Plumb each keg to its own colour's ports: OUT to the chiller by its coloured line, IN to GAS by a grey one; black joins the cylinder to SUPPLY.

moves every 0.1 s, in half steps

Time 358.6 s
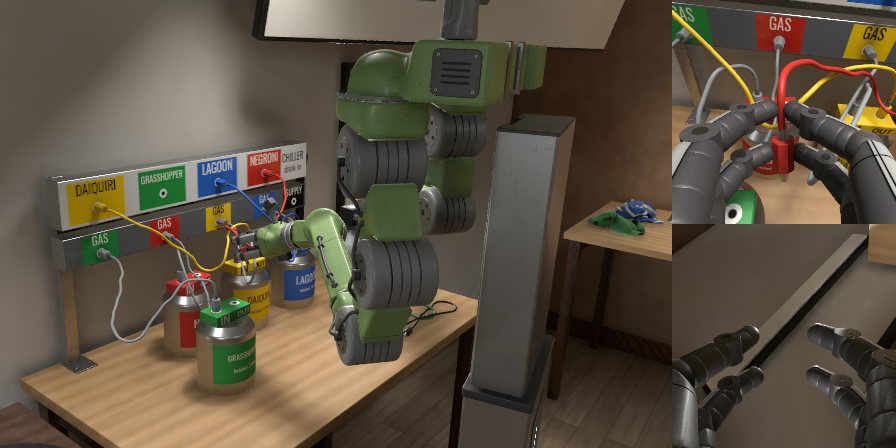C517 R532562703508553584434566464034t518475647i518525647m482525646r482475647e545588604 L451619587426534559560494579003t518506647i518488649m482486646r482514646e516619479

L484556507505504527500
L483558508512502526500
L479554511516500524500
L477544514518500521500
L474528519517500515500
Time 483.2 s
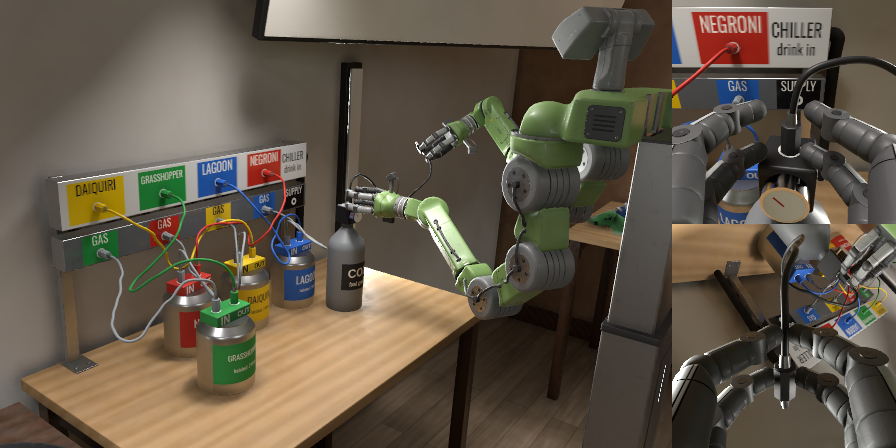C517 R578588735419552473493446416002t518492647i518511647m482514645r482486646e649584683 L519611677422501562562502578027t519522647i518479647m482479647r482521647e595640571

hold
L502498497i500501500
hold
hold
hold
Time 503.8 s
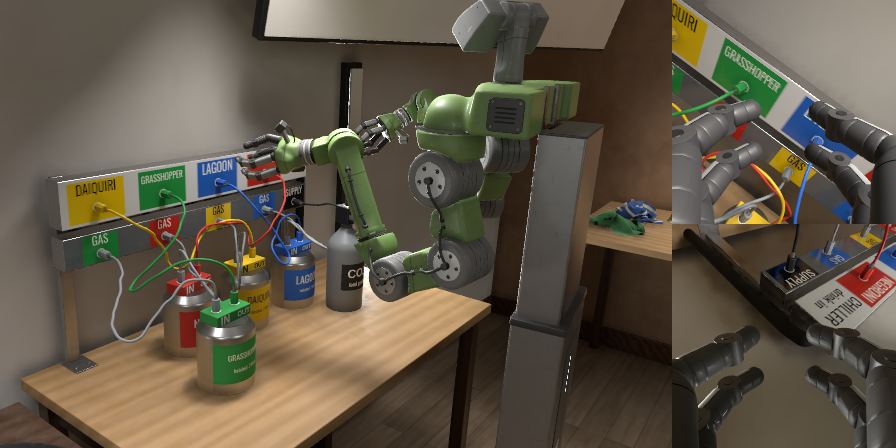C517 R525586745418554483471434431033t518475647i518525646m482525647r482475647e592591691 L450575619409519538525453584035t519525646i518475647m482475647r482525647e538627565

hold
hold
hold
hold
hold
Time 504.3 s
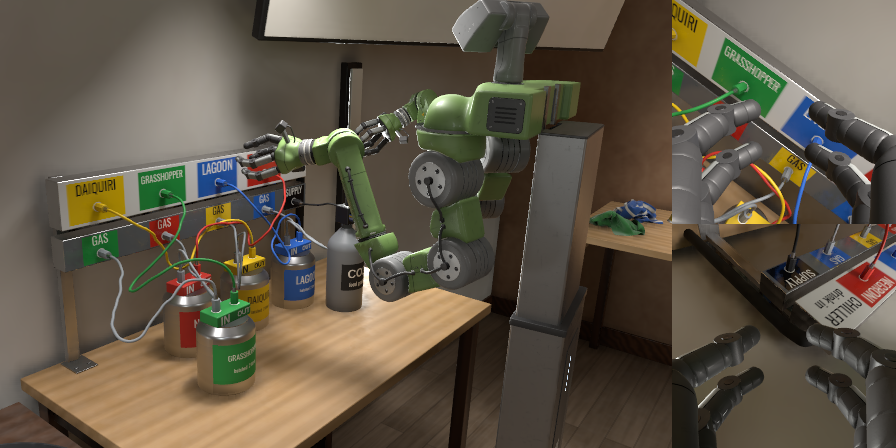C517 R525586745418554483471434431033t518475647i518525646m482525647r482475647e592591691 L450575619409519538525453584035t519525646i518475647m482475647r482525647e538627565

done
